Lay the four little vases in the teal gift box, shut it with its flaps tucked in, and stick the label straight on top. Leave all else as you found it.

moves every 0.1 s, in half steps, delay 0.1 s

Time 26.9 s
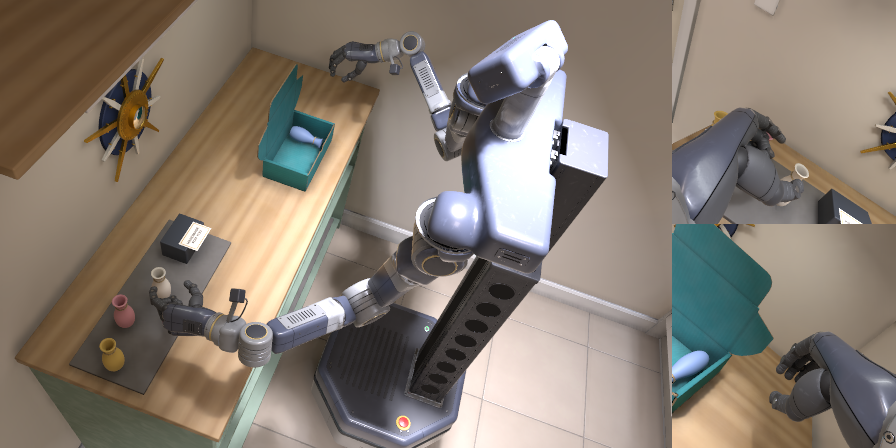C551 R540764601458591504410458510024t515527624i521566625m504566626r488567622l472569609e625770548 L450769408456534584590513542036t515488624i515419625m507456574r490460566l478461559e559779415

L494534509513482487500
L497520507509488492500
L499510503
hold
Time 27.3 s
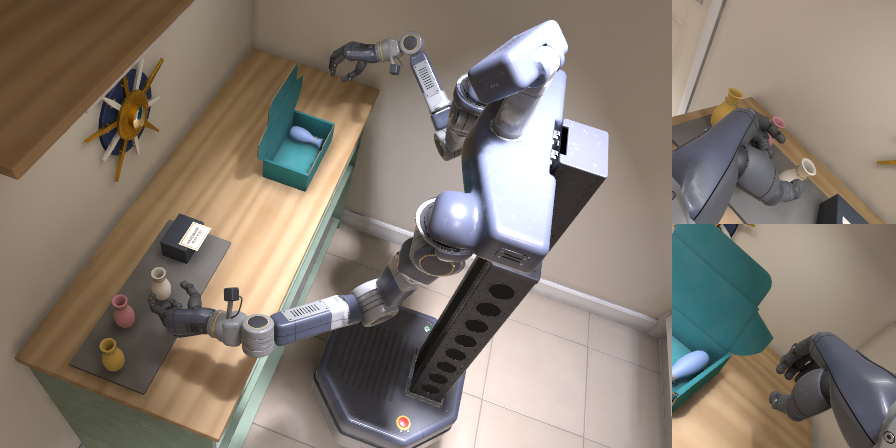C551 R540764601458591504410458510024t515527624i521566625m504566626r488567622l472569609e625770549 L448776410450531581585500553036t515488624i515419625m507456574r490460566l478461559e564780416

L502500499500500500500
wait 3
L496504508t500495500i500505500
L489510519
L479518533t500495500i500505500
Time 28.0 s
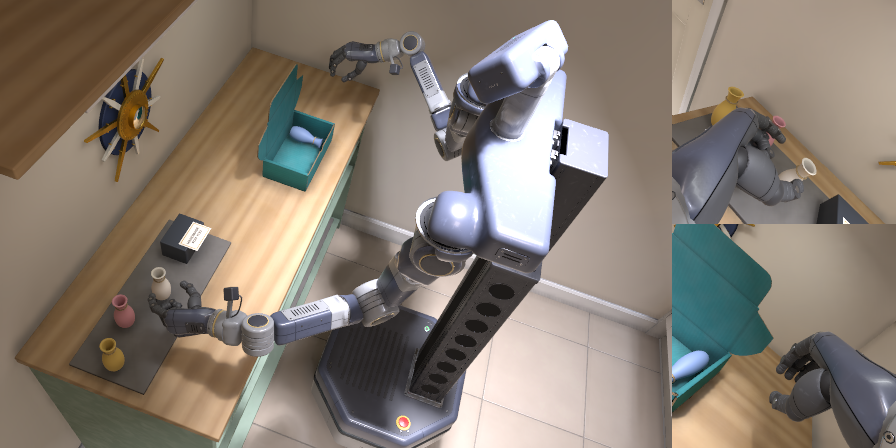C551 R540764601458591504410458510024t515527624i521566625m504566626r488567622l472569609e625770549 L448777410449531581585500553034t515488624i515419625m507456574r490460566l478461559e565780416

L473524542t500496500i500505500
L474524544t500496500i500505500
L479522536i500505500
L485516525t500496500i500505500
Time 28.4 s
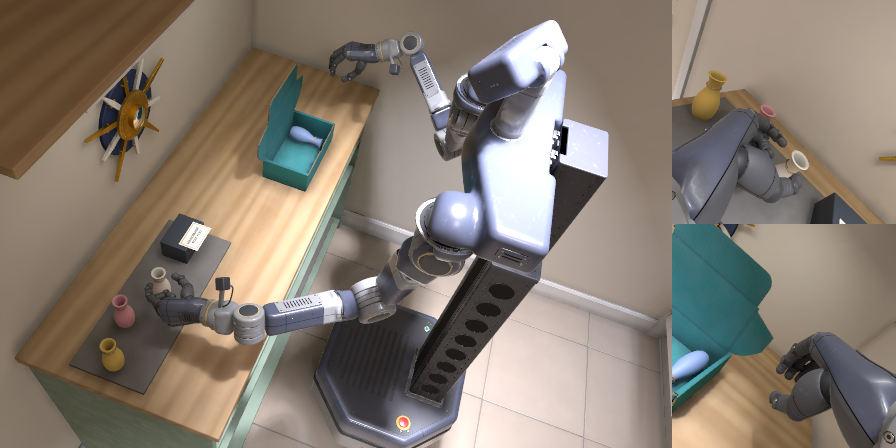C551 R540764601458591504410458510024t515527624i521566625m504566626r488567622l472569609e625770549 L442782419450531581585500553025t515482624i515426625m507456574r490460566l478461559e563780417

L491508516t500496500i500505500
L497504507t500496500i500505500
Lt500496500i500505500
Lt500496500i500505500
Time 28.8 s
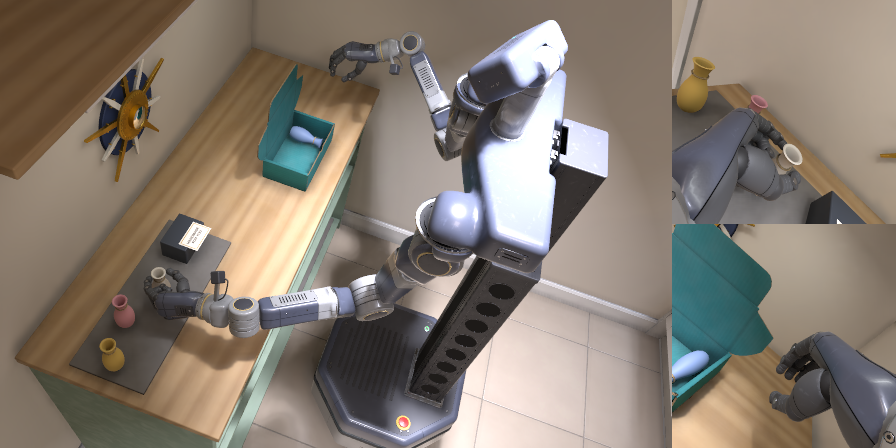C551 R540764601458591504410458510024t515527624i521566625m504566626r488567622l472569609e625770549 L440784423449531581585500553018t515477624i515432625m507456574r490460566l478461559e562779418

Lt500496500i500505500
Lt499496500i500505500
Lt499496500i500505500
L502498499t500497499i501505499
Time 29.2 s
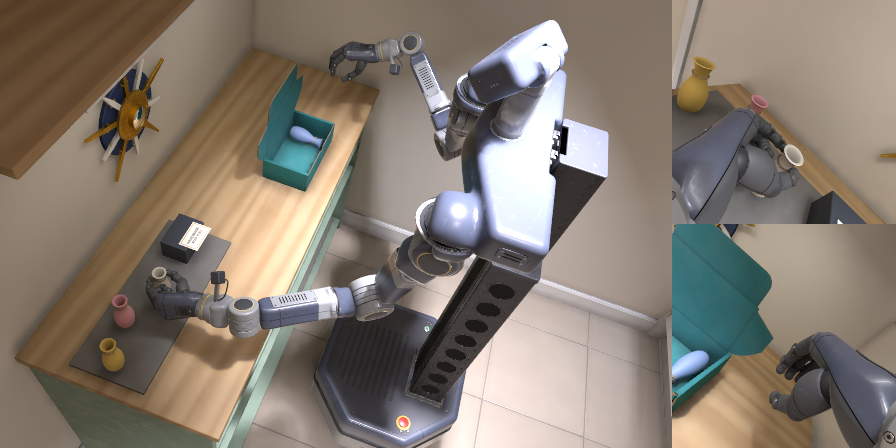C551 R540764601458591504410458510024t515527624i521566625m504566626r488567622l472569609e625770548 L440784423449531581585500553011t515473624i515437626m507456574r490460566l478461559e562779418

L502496499t501489497i502512496m500500498r500500498l501500498
L502484499t502481494i503518493m500500497r500500497
L501468497t502479493i503519492m500500497l501500497
L503440493497504502500t503477493i504520492m500500497r500500497
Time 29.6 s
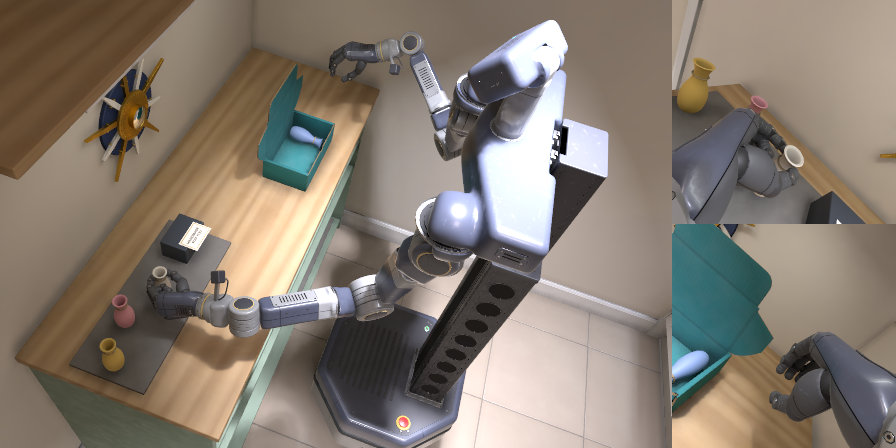C551 R540764601458591504410458510024t515527624i521566625m504566626r488567622l472569609e625770549 L440783423449531581585501553009t515472624i516440625m507456572r490460564l479461558e562779418

L508416487492510506500t503476492i504521491m500500497r500500497l501500498
L515402480488516511500t503474491i504524490m500500497l500500498
L520402477484522516500t503472490i503526488m500500497r500500497l500500498
L529420493481524518500t504472490m500500497l500500498
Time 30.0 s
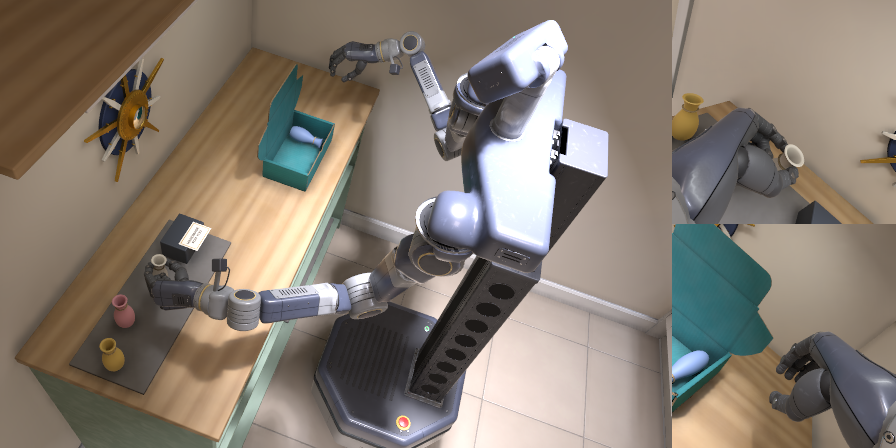C551 R540764601458591504410458510024t515527624i521566625m504566626r488567622l472569609e625770549 L442767421454533582588507547008t515471624i518440625m507456569r490460561l479461555e557778418

L539446515479526519500m500500497r500499497l500499498
L552474537479526519500
L559494552479526519500m500500497l500499498
L563506561481526518500m500499498r500499498
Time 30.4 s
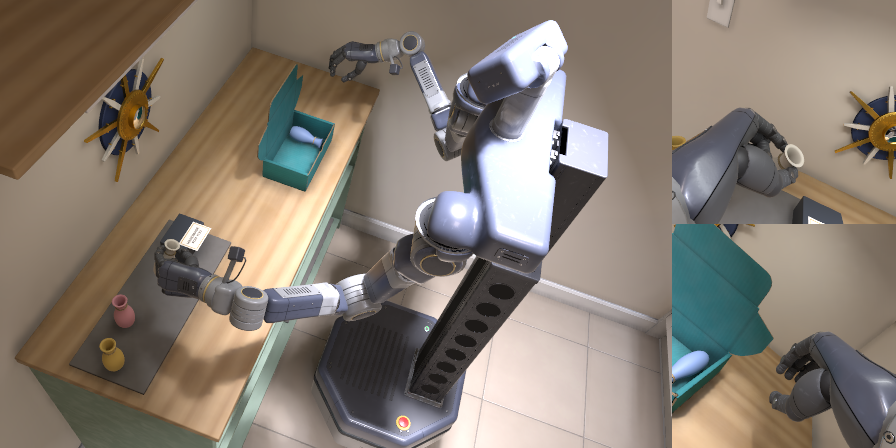C551 R540764601458591504410458510024t515527624i521566625m504566626r488567622l472569609e625770548 L450754424464541584593526527008t515471624i517440625m507456565r490460558l479460553e555777416

L564508563481526518500
L564508563479526519500
L563508561479526519500t505472489r499498499l500499499
L564508563481528518500
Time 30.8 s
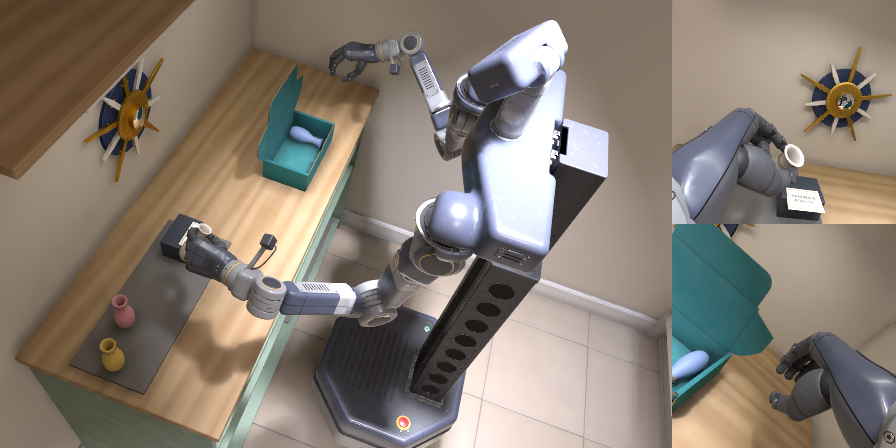C551 R540764601458591504410458510024t515527624i521566625m504566626r488567622l472569609e625770549 L464756438474551582591541503008t515471624i517440625m507455563r491459556l478459551e565780415

L564508563481528518500
L563506564481526518500
L563506564479526519500
L563508561479526519500
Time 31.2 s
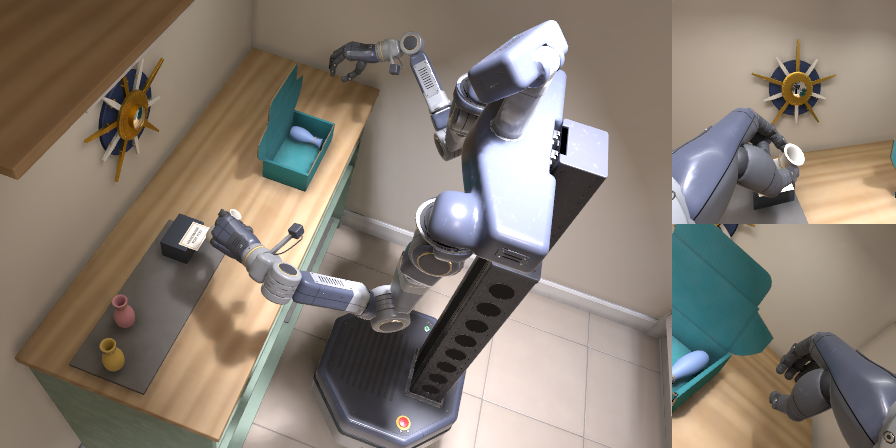C551 R540764601458591504410458510024t515527624i521566625m504566626r488567622l472569609e625770549 L479759453483560578583552478008t517471624i517440625m507455563r490457556l478458551e574782413

L564508563480526516500
L563508564480526516500
L563508564481526518500
L560508568481526518500
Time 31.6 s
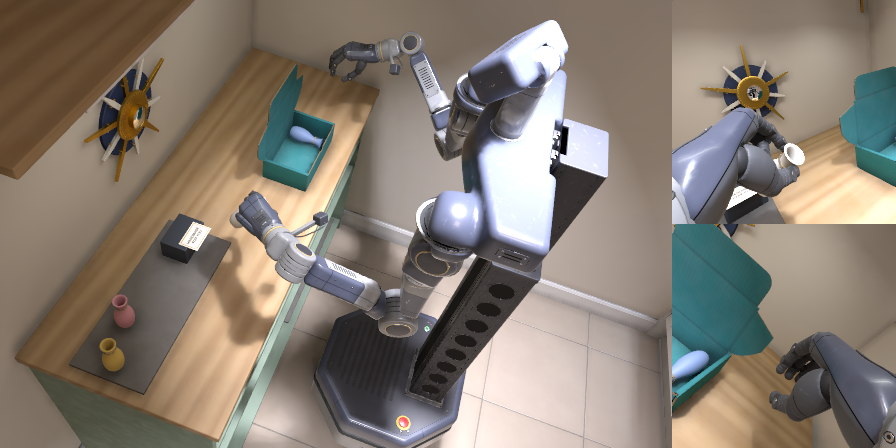C551 R540764601458591504410458510024t515527624i521566625m504566626r488567622l472569609e625770549 L493761467489571570568557454008t517471624i517440625m507455563r490457556l478458551e579782411

L555510571479524519500
L549510573479524519500
L546510575481526518500
L542510580481526518500
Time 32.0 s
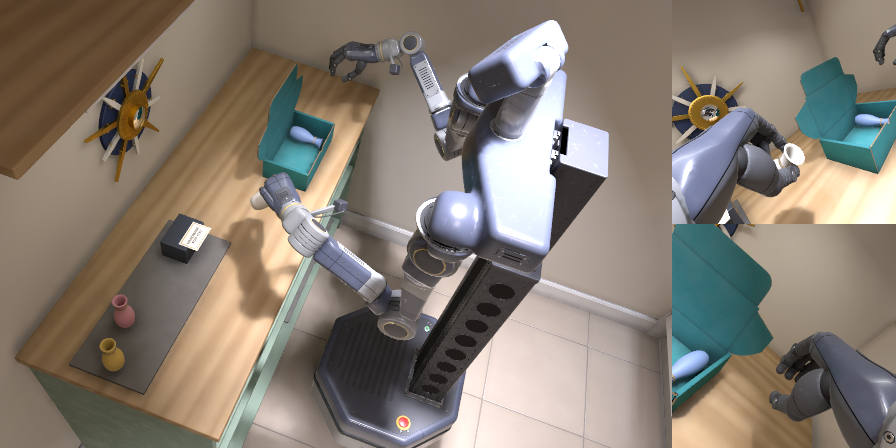C551 R540764601458591504410458510024t515527624i521566625m504566626r488567622l472569609e625770549 L505764483490580560549556433008t517471624i517440625m507455563r490457556l478458551e579782411

L537510584479526519500
L534512586479526519500
L532512590481526518500e460488549
L528512592481524518500
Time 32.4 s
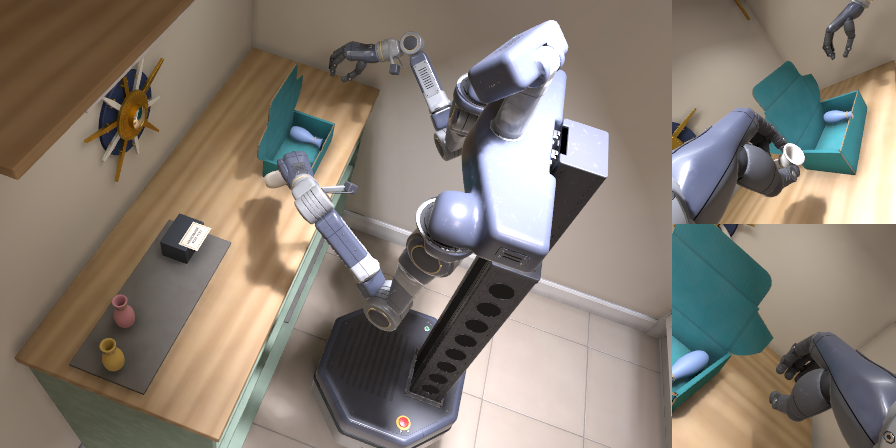C551 R540764601458591504410458510024t515527624i521566625m504566626r488567622l472569609e625770549 L513767501489587548526549417008t517471624i517440625m507455563r490457556l478458551e572781416

L525512594481524518500
L524514592479526519500
L527514593479526519500
L527512593481524518500
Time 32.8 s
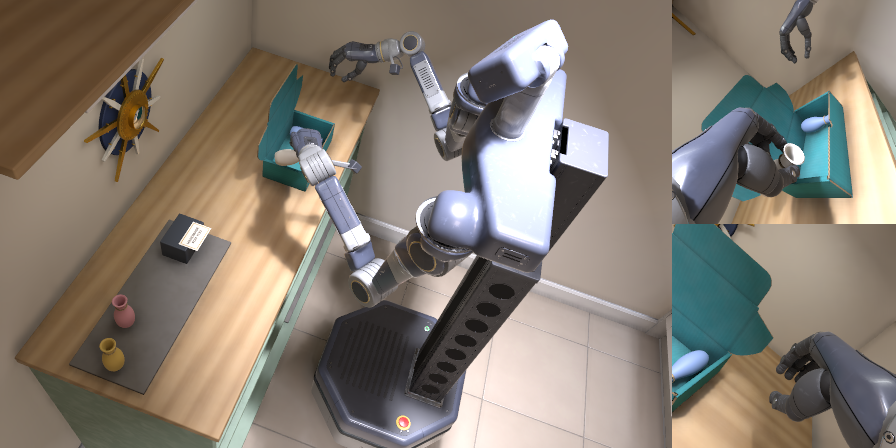C551 R540764601458591504410458510024t515527624i521566625m504566626r488567622l472569609e625770548 L519771522485592536503536407008t517471624i517440625m507455563r490457556l478458551e562777429

L524512592481524518500
L524514592481526518500
L525514587482524517500
L519510567487518513500
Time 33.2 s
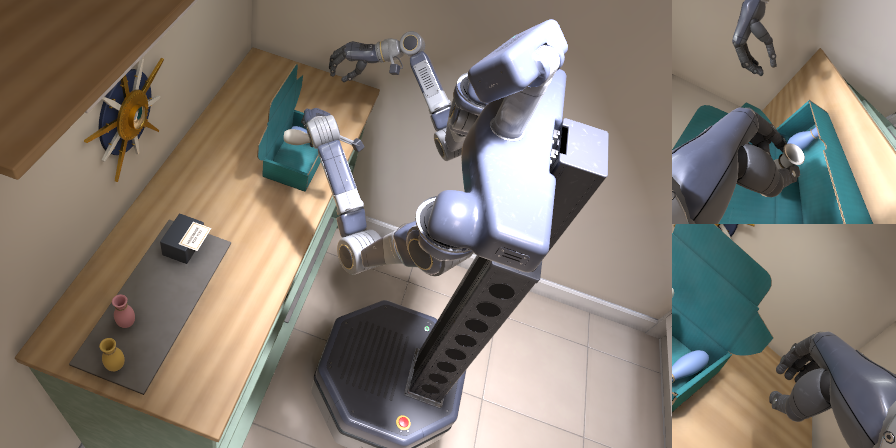C551 R540764601458591504410458510024t515527624i521566625m504566626r488567622l472569609e625770548 L524775543478595524480519404008t517471624i517440625m507455563r490457556l478458551e554767445

L512504543492512510500
L507500517
hold
hold
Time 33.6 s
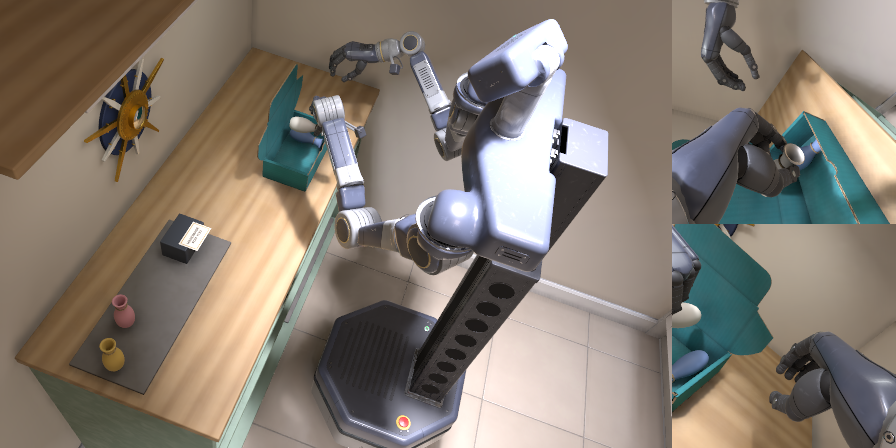C551 R540764601458591504410458510024t515527624i521566625m504566626r488567622l472569609e625770548 L527776554473595519469510405008t517471624i517440625m507455563r490457556l478458551e552760453

hold
L497512499500500500500
L497526502
L494546502
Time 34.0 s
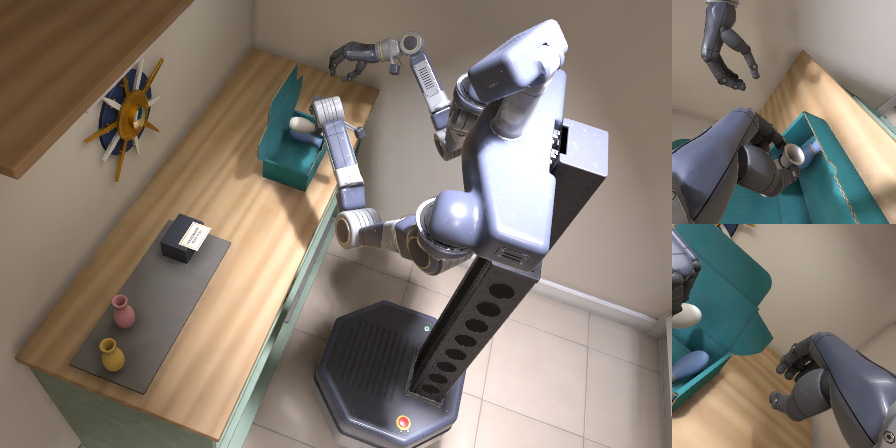C551 R540764601458591504410458510024t515527624i521566625m504566626r488567622l472569609e625770548 L526777554473594519470511405008t517471624i517440625m507455563r490457556l478458551e552760453

L491560504
L491562504
L492554503
L496546501
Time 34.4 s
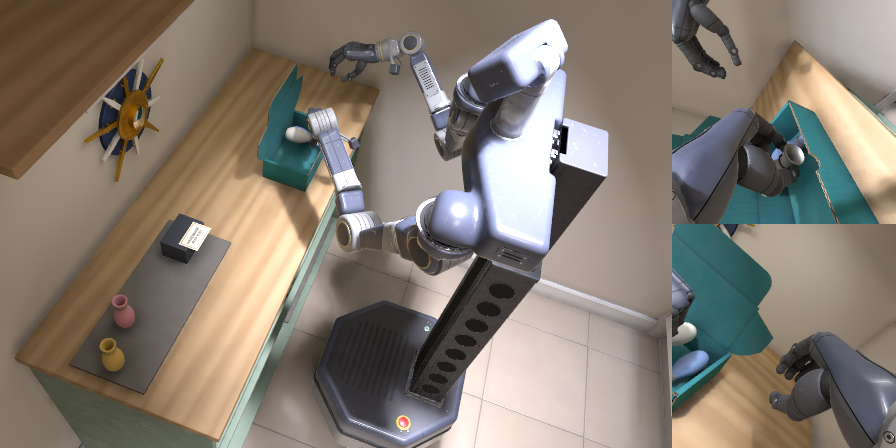C551 R540764601458591504410458510024t515527624i521566625m504566626r488567622l472569609e625770548 L524790556474595519470510405008t517471624i517440625m507455563r490457556l478458551e553762452

L497538499
L499526498
L501516497
hold
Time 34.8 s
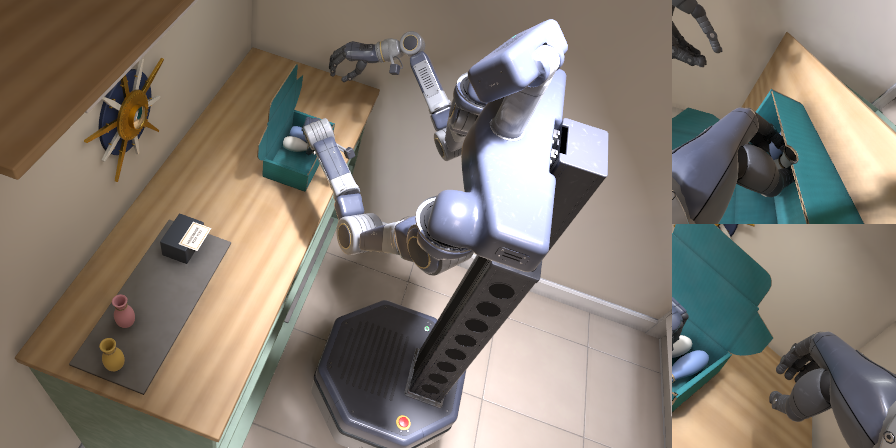C551 R540764601458591504410458510024t515527624i521566625m504566626r488567622l472569609e625770548 L523799556474595519470510405008t517471624i517440625m507455563r490457556l478458551e553762451

L502500499
hold
hold
Lt501479493i502520492
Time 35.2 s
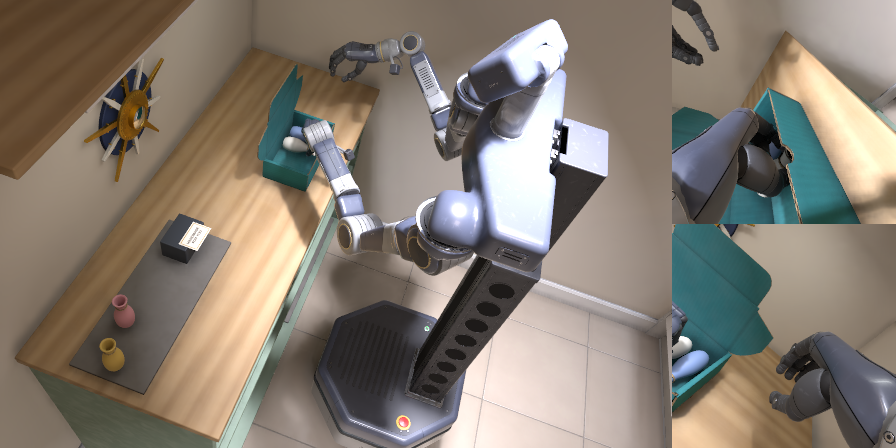C551 R540764601458591504410458510024t515527624i521566625m504566626r488567622l472569609e625770548 L523800556473594519470510405008t517471624i517440625m507455563r490457556l478458551e553762451

Lt500493498i500507498
Lt500501500i500499500
L501496497t500502500i501498500
L502486496t500503500i501497500
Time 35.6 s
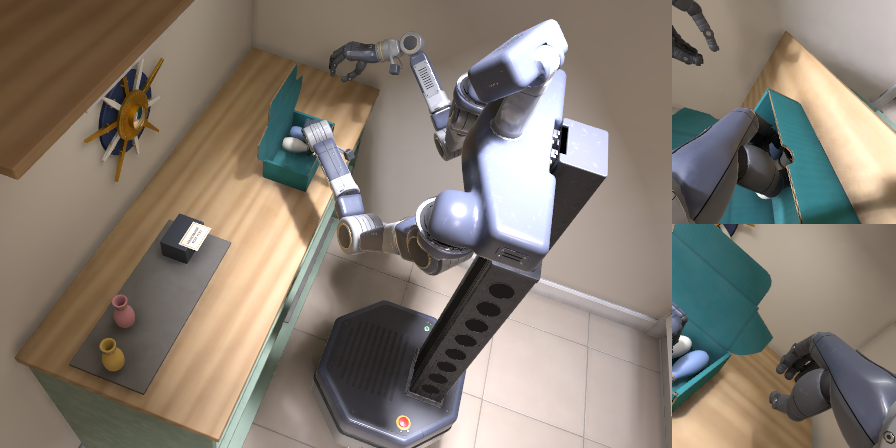C551 R540764601458591504410458510024t515527624i521566625m504566626r488567622l472569609e625770548 L523800556473594519470510405010t517472624i516438626m507455563r490457556l478458551e553762451

L502472496t500504500i500497500
L506444494t499511500i500487500m500501505r500502504l500501504
L509420489t499514500i499483500m500502507r500501504l500501503
L509410474502496496500t499511500m500502507r500502507l501502506
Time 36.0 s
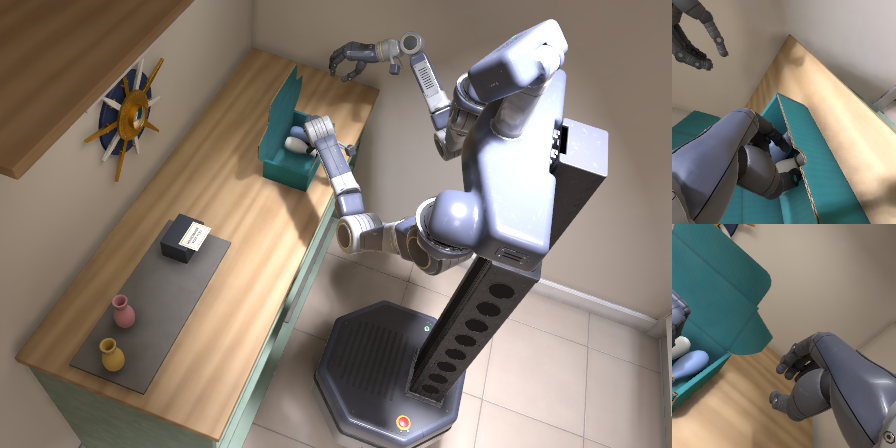C551 R540764601458591504410458510024t515527624i521566625m504566626r488567622l472569609e625770548 L524793556473594519470511405018t517477624i517433626m507456564r490458556l478459551e553762451

L506412455507492493500t499506500m499500506l500501503
L493436430514484488500i499497500r500500504l500500503
L482464409518478483500i499499500m500499503r500500502l500500502e524550443
L478480399521474481500r500500502
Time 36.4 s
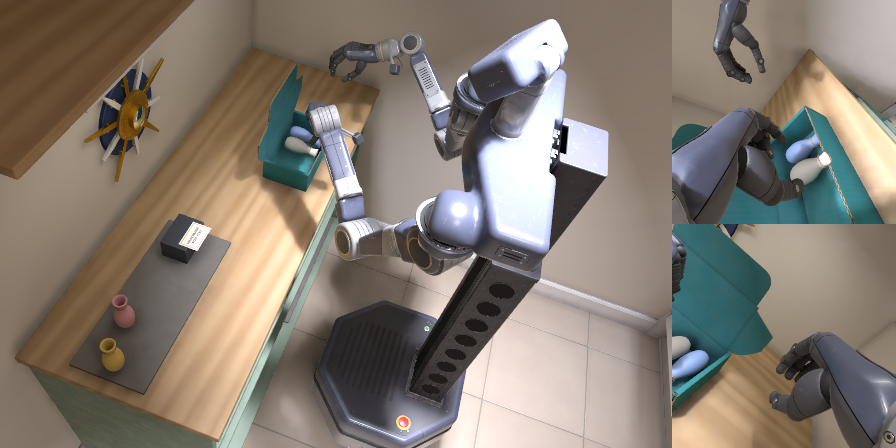C551 R540764601458591504410458510024t515527624i521566625m504566626r488567622l472569609e625770548 L524775547476594523477518404035t516488624i516419626m506457573r490459563l478460557e553765446

L475484399521474481500
L476484400521474481500r500500502l501500501
L476486400520474479500
L476486400520474479500
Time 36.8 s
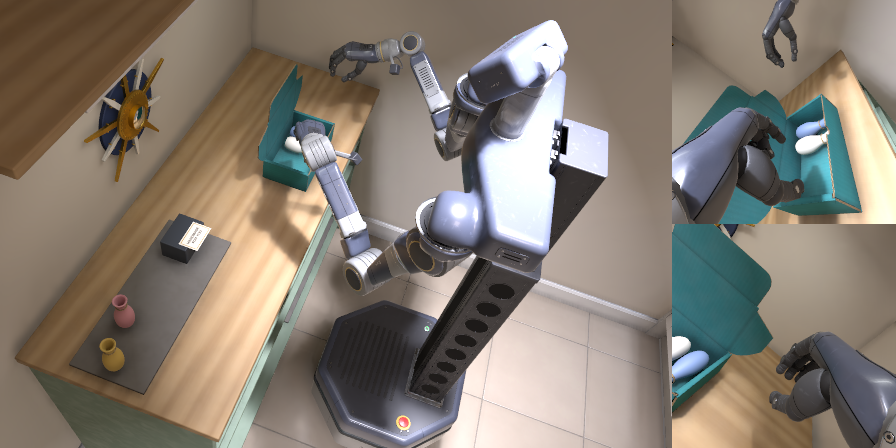C551 R540764601458591504410458510024t515527624i521566625m504566626r488567622l472569609e625770549 L519771526484592535499535406036t515489624i515418626m507456574r490459565l478460558e561776431

L476486400521474481500l500501501
L475486399521474481500
L472486398519476482500
L469488398519476482500
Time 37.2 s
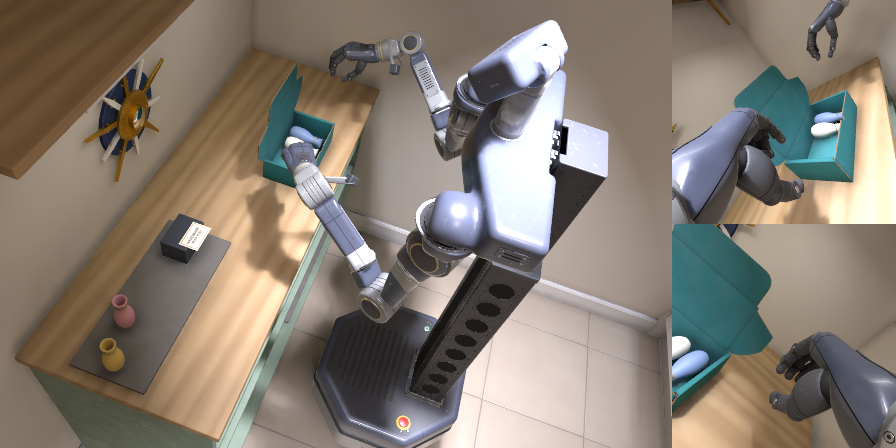C551 R540764601458591504410458510024t515527624i521566625m504566626r488567622l472569609e625770549 L514768504489588547523548415036t515489624i515418626m507456574r490459566l478461560e570781418

L465488395519474482500
L460490394519476482500
L457492397519478485500
L453496399517480486500
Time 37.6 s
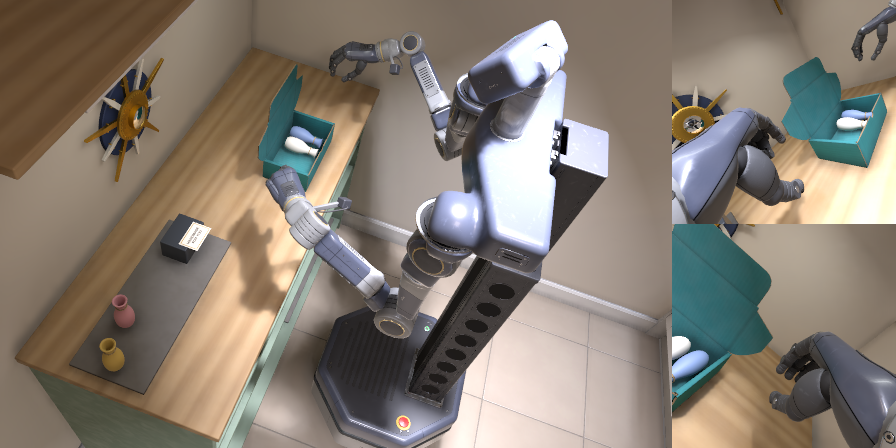C551 R540764601458591504410458510024t515527624i521566625m504566626r488567622l472569609e625770549 L506765482491581558545555430036t515489624i515418626m507456574r490459566l478461560e579783411

L450498401516480484500
L447498403516480484500
L445498404515482487500
L444500403514482488500
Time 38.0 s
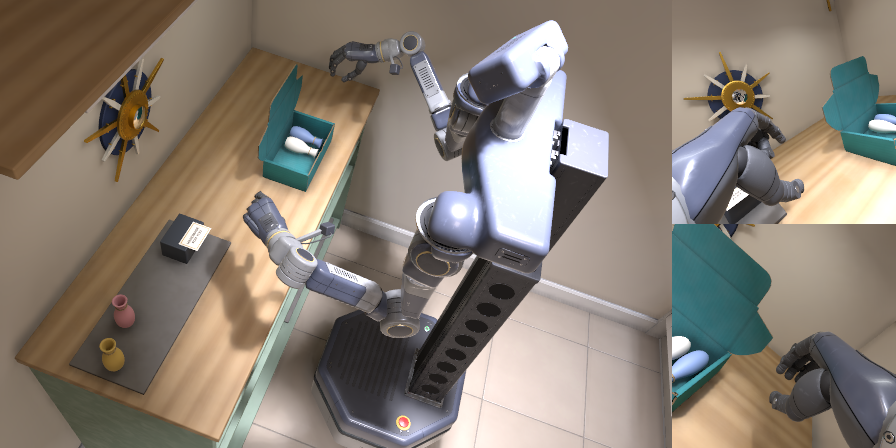C551 R540764601458591504410458510024t515527624i521566625m504566626r488567622l472569609e625770549 L495764460490574567562557446036t515489624i515418626m507456574r490459566l478461560e579783411

L444500403514482488500
L445500404514482488500
L445500404514482485500
L445500404514482485500
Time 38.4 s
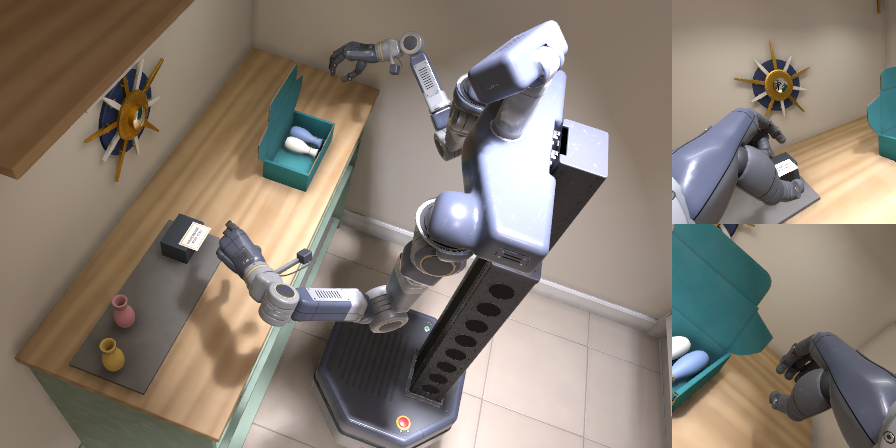C551 R540764601458591504410458510024t515527624i521566625m504566626r488567622l472569609e625770549 L482763439487567573573556462036t515489624i515418626m507456574r490459566l478461560e569782413

L445498404514482488500e434480499
L445498404514482488500
L444500407514482488500
L445500404513482487500
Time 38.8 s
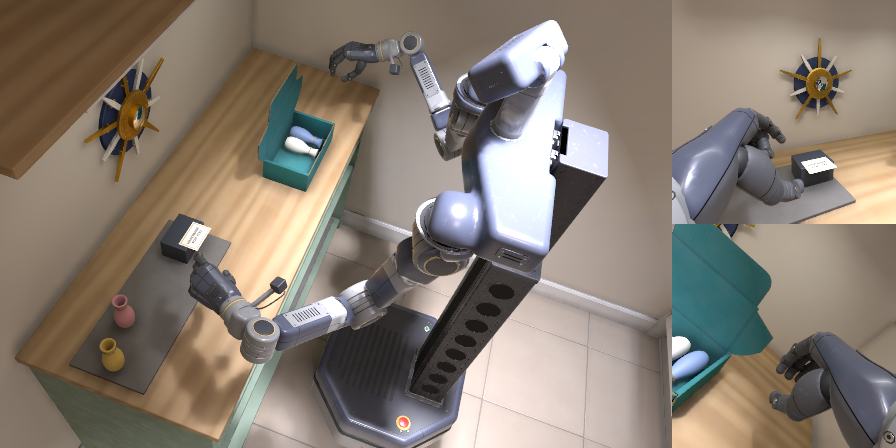C551 R540764601458591504410458510024t515527624i521566625m504566626r488567622l472569609e625770549 L469763419483560579583552478036t515489624i515418626m507456574r490459566l478461560e555777412

L445498404513482487500
L446498406514480488500
L446500406514480488500
L446500406514482488500
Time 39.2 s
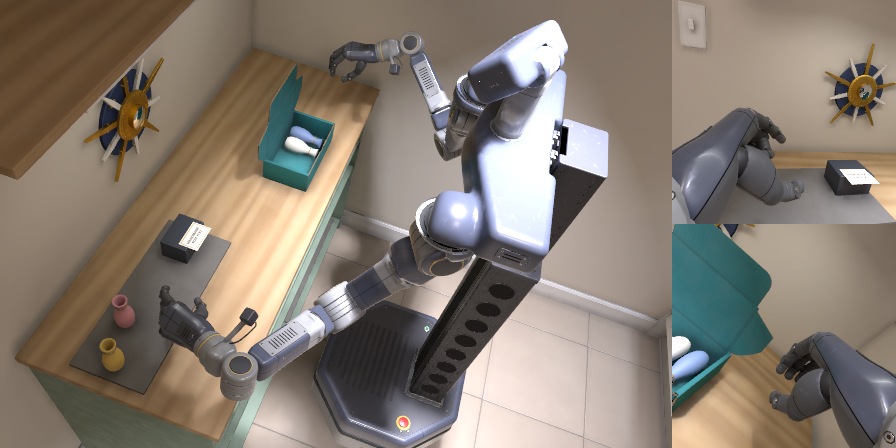C551 R540764601458591504410458510024t515527624i521566625m504566626r488567622l472569609e625770548 L456763398478553582589544496036t515489624i515418626m507456574r490459566l478461560e541771405

L446498406514482488500
L446498406513480487500
L447500408514480485500
L452508422516478484500
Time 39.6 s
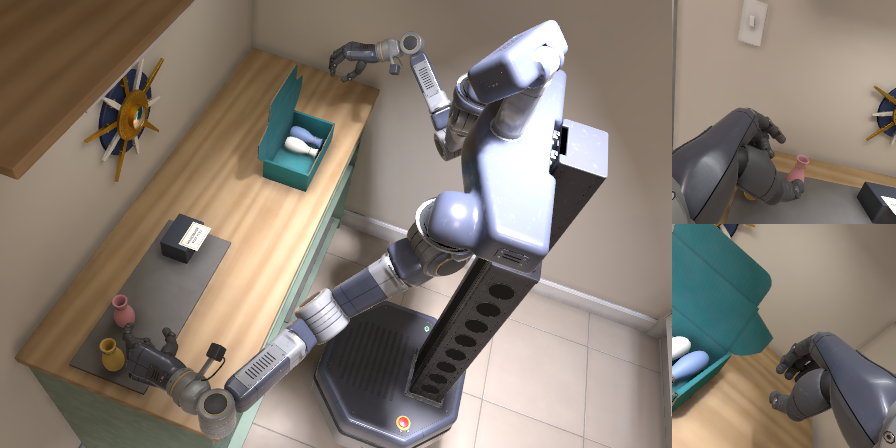C551 R540764601458591504410458510024t515527624i521566625m504566626r488567622l472569609e625770548 L444763377471546584593535513036t515489624i515418626m507456574r490459566l478461560e531761393

L458520441518476483500
L468530466519474482500
L478538486519472482500
L485544503519472482500
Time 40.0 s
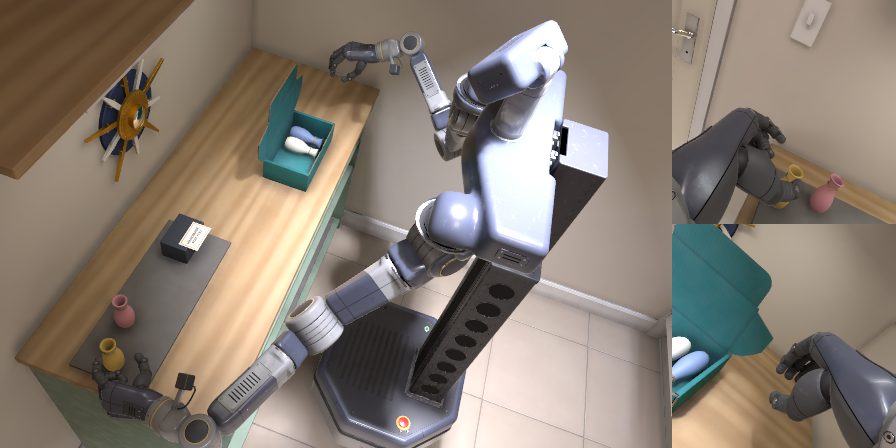C551 R540763601458591504410458510024t515527624i521566625m504566626r488567622l472569609e625770548 L434766363462538585593520532036t515489624i515418626m507456574r490459566l478461560e527754385

L491542511518474483500
L496532512515480487500
L498522508512488492500
L501510504505494497500
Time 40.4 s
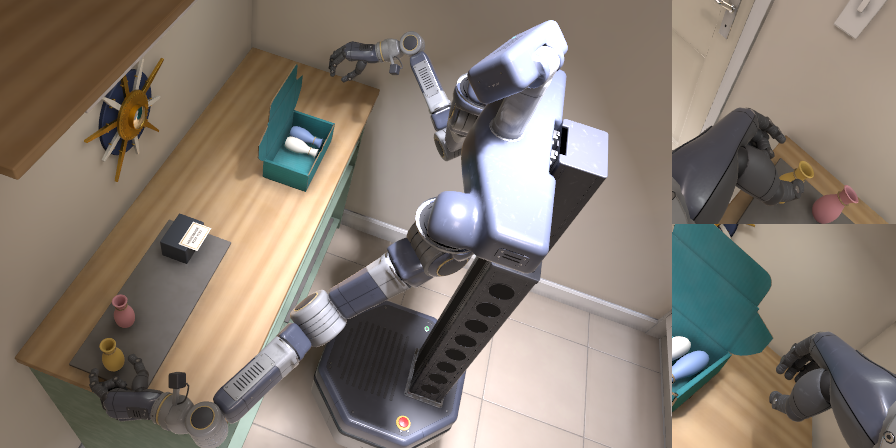C551 R540764601458591504410458510024t515527624i521566625m504566626r488567622l472569609e625770548 L431775364451532581586503551036t515489624i515418626m507456574r490459566l478461560e530760393

hold
L502500499
L502500499
L501498502t500496500i500504500
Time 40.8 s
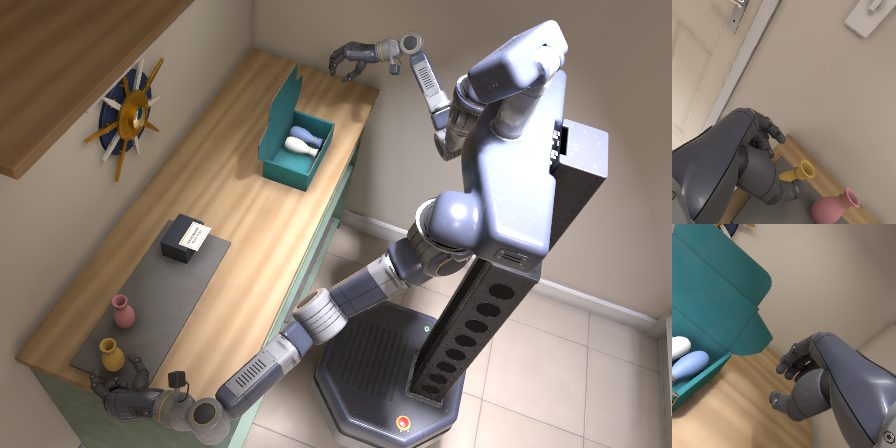C551 R540764601458591504410458510024t515527624i521566625m504566626r488567622l472569609e625770548 L430777365449531581585500553036t515489624i515418626m507456574r490459566l478461560e531761394

L497504509t500495500i500505500
L491510518i500505500
L484518533t500496500i500505500
L478524542t500496500i500505500
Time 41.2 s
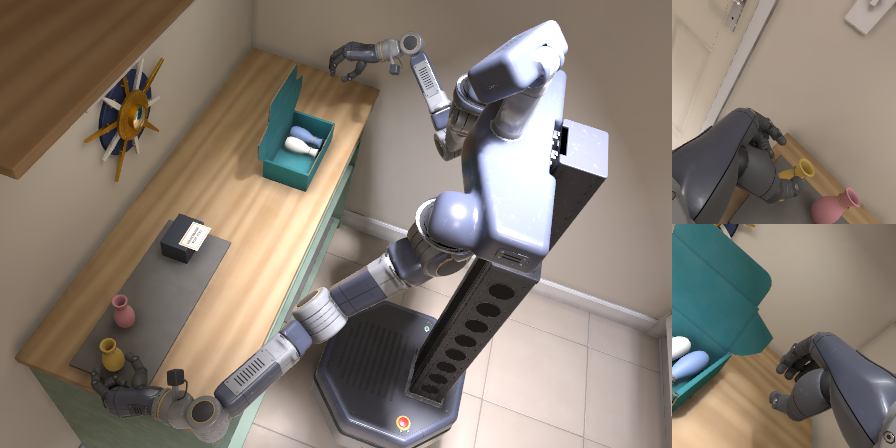C551 R540764601458591504410458510024t515527624i521566625m504566626r488567622l472569609e625770548 L429778367450531581585500553030t515484624i515423626m507456574r490459566l478461560e531761395

L478526542i500506500
L481522537t499496500i500506500
L488514525t499496500i500506500
L493508514t500496500i500506500
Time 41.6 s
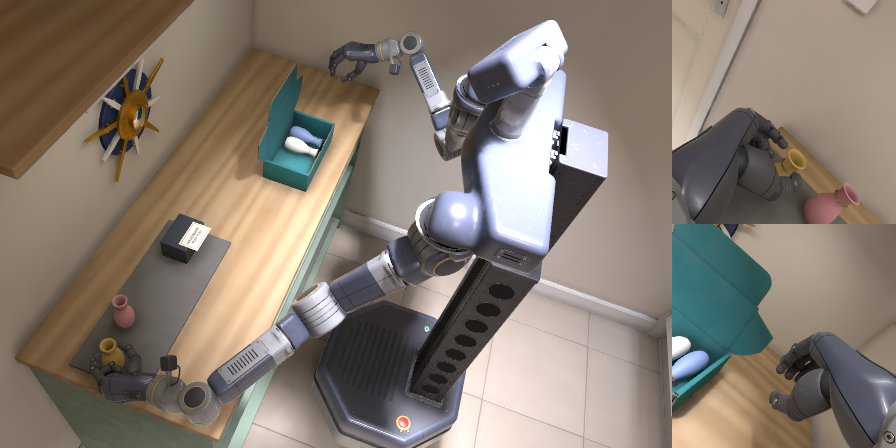C551 R540764601458591504410458510024t515527624i521566625m504566626r488567622l472569609e625770548 L424783376450531581585500553023t515481624i515429626m507456574r490459566l478461560e530761398

Lt500496500i500506500
Lt500496500i500506500
L502498499t500496500i501506500
Lt500495500i501506500
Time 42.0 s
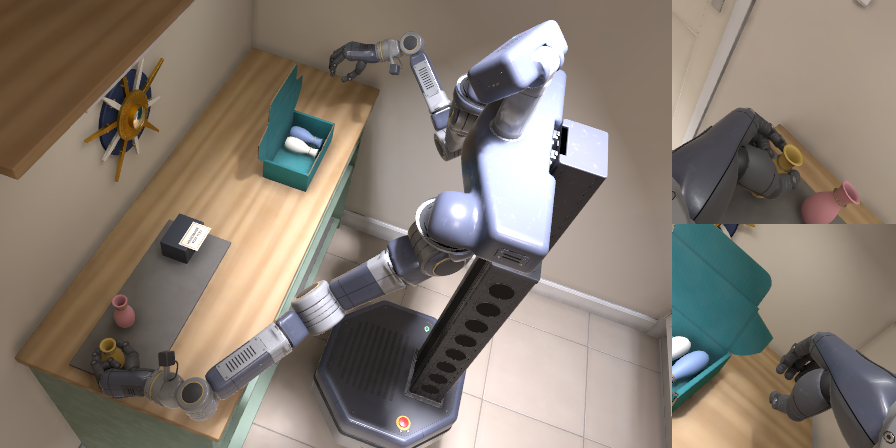C551 R540764601458591504410458510024t515527624i521566625m504566626r488567622l472569609e625770548 L423784378450531581585500553014t515476624i515436626m507456574r490459566l478461560e530761399

Lt500495500i501506500
Lt500495499i500506498
Lt501485496i502516494m500500498r500500497l501499498
L502496499t503475491i505525488m500500497
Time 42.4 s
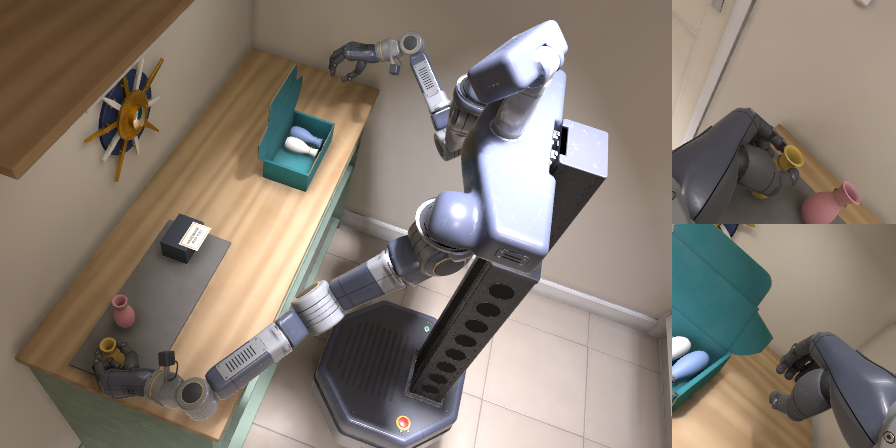C551 R540764601458591504410458510024t515527624i521566625m504566626r488567622l472569609e625770548 L423785378450531581585500553010t515473625i516440626m507456574r490459566l478461560e530761399

L502484499t503472489i505527487r500500497l501499497
L502468499t503472490i505528487m500500497r500500497l501500497
L505444497497504502500m500500497r500500497
L509422492492510506500i505528487m500500497r500500497l500500498
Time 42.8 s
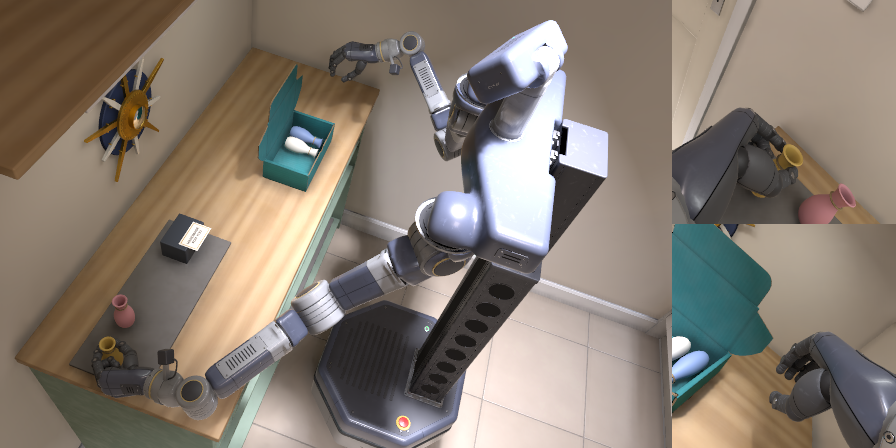C551 R540764601458591504410458510024t515527624i521566625m504566626r488567622l472569609e625770548 L423781378449531581585500553006t515471624i516442625m507456571r490459563l479460557e530761400

L512406482487516509500t504473490m500500497r500500497l500500498
L517402479483522514500
L528416495480524516500m500500497r500499497l500499498
L540436519480524516500
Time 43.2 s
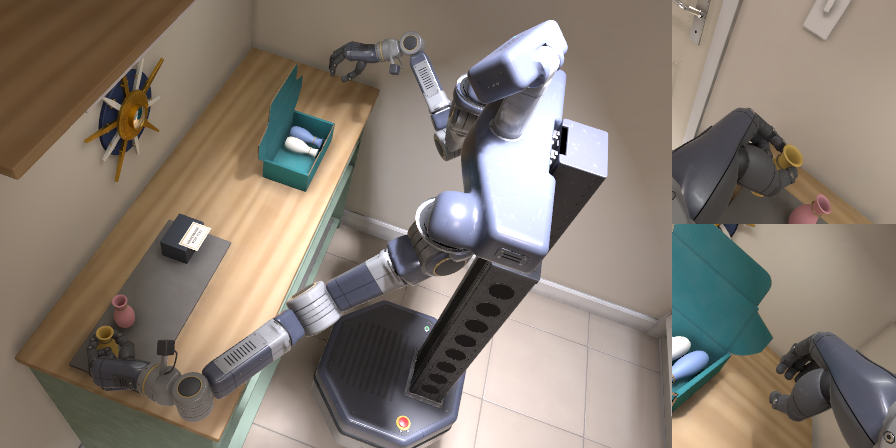C551 R540764601458591504410458510024t515527624i521566625m504566626r488567622l472569609e625770548 L425763375457535583590511542007t514471624i516442626m507456567r490460559l479460554e527757395

L551466550481524515500m500500497r500499498l500499498
L559490573481524515500
L563502586483524514500
L563506586483522514500t505473490m500499498r500499499l500499499
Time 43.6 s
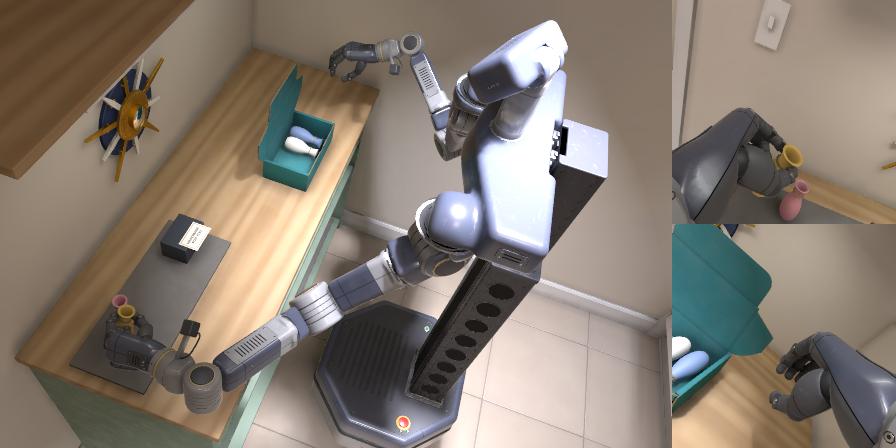C551 R540764601458591504410458510024t515527624i521566625m504566626r488567622l472569609e625770548 L436755384467544583594527523007t514471624i516442626m507456564r490459557l478459552e530761399

L562508584483522514500
L563506583483522514500
L564506584485522513500
L563506586483522511500
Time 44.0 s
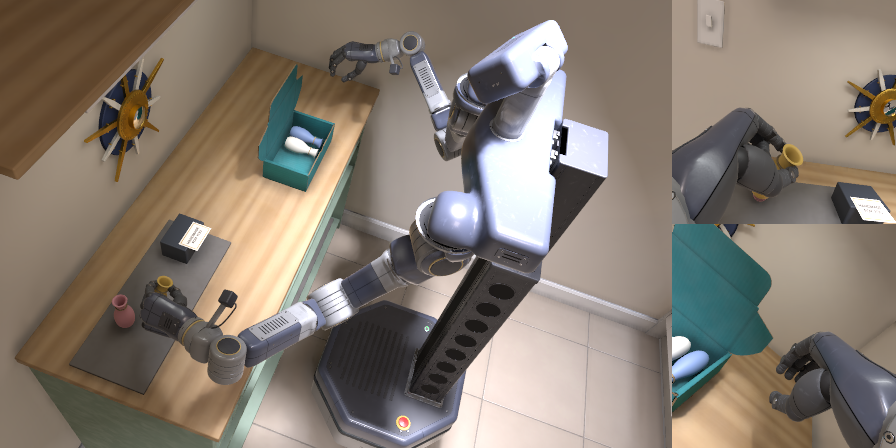C551 R540764601458591504410458510024t515527624i521566625m504566626r488567622l472569609e625770548 L450756403475553581592538503007t516471624i516442626m507455563r490458556l478458551e540770407

L562506584482522512500
L562504584483522514500
L563506583483522514500
L563506583485522513500
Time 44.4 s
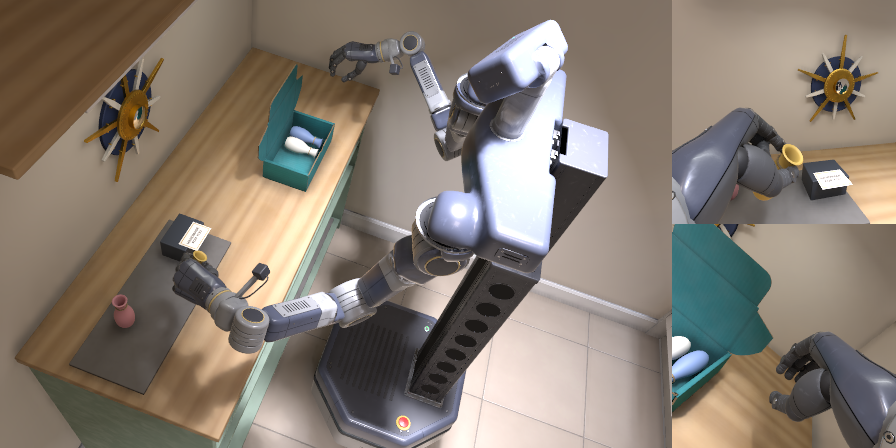C551 R540764601458591504410458510024t515527624i521566625m504566626r488567622l472569609e625770548 L464758422483562577587546483007t516471624i516442625m507455562r490458556l478458551e552776412

L563506583485522513500
L562504584482522512500
L562504584482522512500
L563506583485522513500
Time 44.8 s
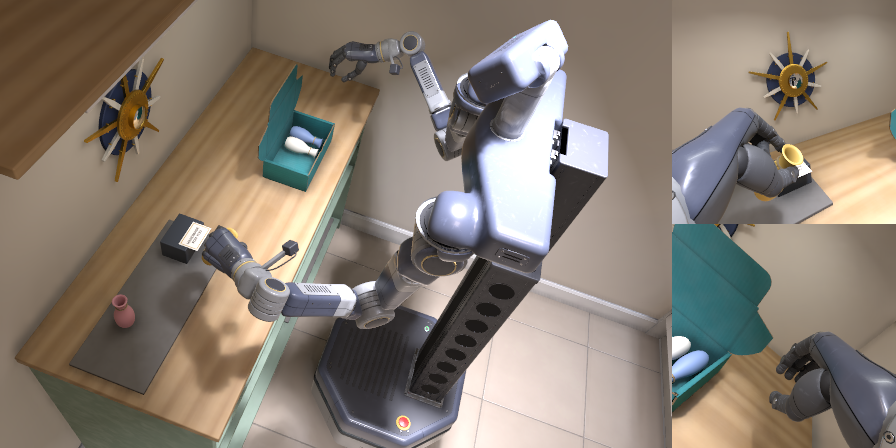C551 R540764601458591504410458510024t515527624i521566625m504566626r488567622l472569609e625770548 L478760441488570570577551462007t516471624i516443625m507455562r490458556l478458551e563780414

L563506583485520513500
L563506583483520514500
L562506584483522514500
L560506585483522514500t502472489i505526487r499499499
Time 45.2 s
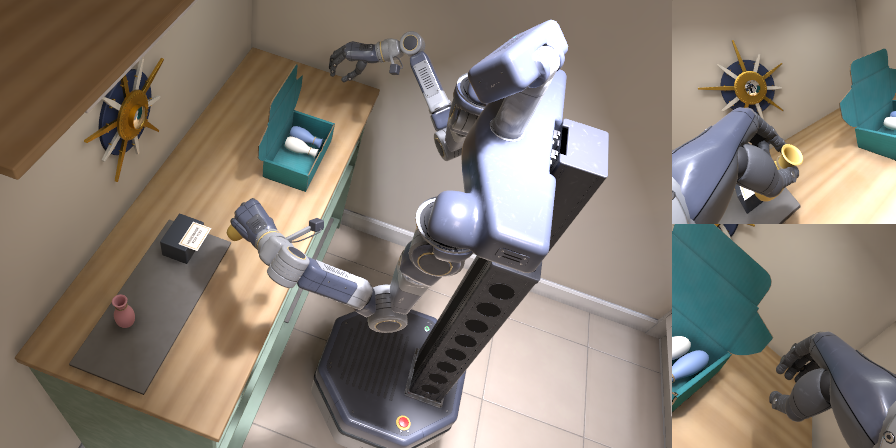C551 R540764601458591504410458510024t515527624i521566625m504566626r488567622l472569609e625770549 L492762460491578562565551444007t516471624i516443625m507455562r490458556l478458551e573782413

L557508587480524513500
L552508588478524515500
L547510587480524516500
L540510584480526516500
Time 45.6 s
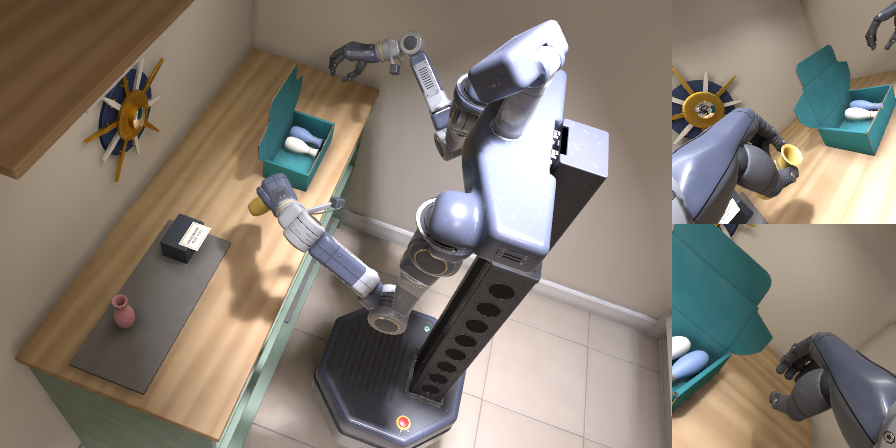C551 R540764601458591504410458510024t515527624i521566625m504566626r488567622l472569609e625770549 L504764480492586550548547426007t515471624i516443625m507455562r490457556l478458551e574782413

L534510583480526516500e470492535
L532510580480524516500e469490540
L528512577481524515500
L523512576481526515500
